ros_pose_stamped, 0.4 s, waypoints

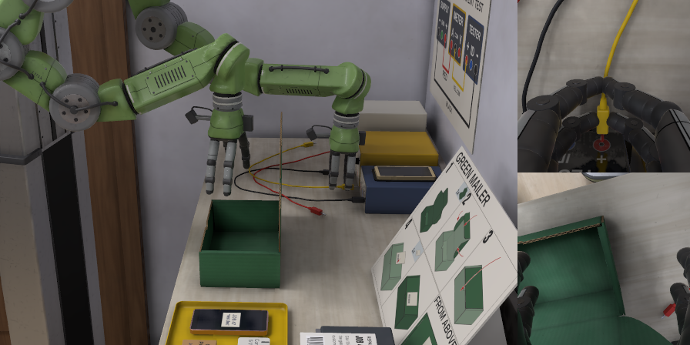R 382 -76 137, 0 0 -100, 0 100 0, 126, tips 18 -74 147, 18 74 147, -18 74 147, -18 -74 147. L 584 179 32, -5 -1 -100, -21 98 0, 0, tips 19 4 146, 18 -5 148, -18 -11 146, -18 10 146. Base. Camera 788 -1403 719, -23 89 -38, 97 25 0
right_pose: {position: {x: 0.3817, y: -0.0763, z: 0.1373}, orientation: {x: 0.000, y: -1.000, z: 0.001, w: 0.000}}
right_gripper: {position: 0.1261}
right_thumb: {thumb_x: 0.0184, thumb_y: -0.0738, thumb_z: 0.1467}
right_index: {index_x: 0.0184, index_y: 0.0736, index_z: 0.1467}
right_middle: {middle_x: -0.0184, middle_y: 0.0736, middle_z: 0.1467}
right_ring: {ring_x: -0.0184, ring_y: -0.0736, ring_z: 0.1467}
left_pose: {position: {x: 0.5837, y: 0.1787, z: 0.0322}, orientation: {x: 0.105, y: -0.994, z: 0.003, w: 0.025}}
left_gripper: {position: 0.0000}
left_thumb: {thumb_x: 0.0188, thumb_y: 0.0035, thumb_z: 0.1464}
left_index: {index_x: 0.0184, index_y: -0.0053, index_z: 0.1477}
left_middle: {middle_x: -0.0184, middle_y: -0.0108, middle_z: 0.1461}
left_ring: {ring_x: -0.0184, ring_y: 0.0101, ring_z: 0.1465}
base: {forward: 0.0000, left: 0.0000, turn_left: 0.000}

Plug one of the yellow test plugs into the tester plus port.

right_pose: {position: {x: 0.3813, y: -0.0762, z: 0.1374}, orientation: {x: 0.000, y: -1.000, z: 0.000, w: 0.000}}
left_pose: {position: {x: 0.5936, y: 0.1808, z: 0.0334}, orientation: {x: 0.105, y: -0.994, z: 0.002, w: 0.025}}
left_gripper: {position: 0.0001}
left_thumb: {thumb_x: 0.0187, thumb_y: -0.0282, thumb_z: 0.1233}
left_index: {index_x: 0.0184, index_y: 0.0404, index_z: 0.1092}
left_middle: {middle_x: -0.0184, middle_y: 0.0337, middle_z: 0.1136}
left_ring: {ring_x: -0.0184, ring_y: -0.0346, ring_z: 0.1127}
